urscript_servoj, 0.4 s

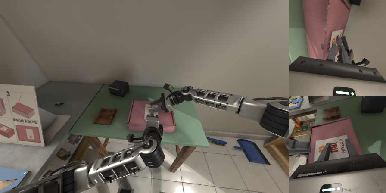R joints 72 31 -95 73 -42 43 -82, 511 -11 85, 1 83 -56, 100 1 3, 47. L joints 19 10 -67 114 -39 -86 154, 423 -9 104, 91 0 -40, 40 0 91, 14. Torso joints 375. Base. Head 4 41. Camera 123 6 506, 75 5 -66, 7 -100 0
servoj([1.2518, 0.5445, -1.6574, 1.2735, -0.7285, 0.7494, -1.4357]) # right
rq_move(145) # right
servoj([0.3310, 0.1713, -1.1779, 1.9967, -0.6879, -1.4946, 2.6946]) # left
rq_move(222) # left
set_torso([0.375])
set_base([0.000, 0.000, 0.0000])
set_head([0.0687, 0.7191])

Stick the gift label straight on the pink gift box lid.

servoj([1.2596, 0.5432, -1.6718, 1.2763, -0.7401, 0.7462, -1.4218]) # right
servoj([0.3078, 0.3149, -1.1551, 2.2189, -0.6065, -1.5295, 2.6283]) # left
rq_move(138) # left
set_torso([0.374])
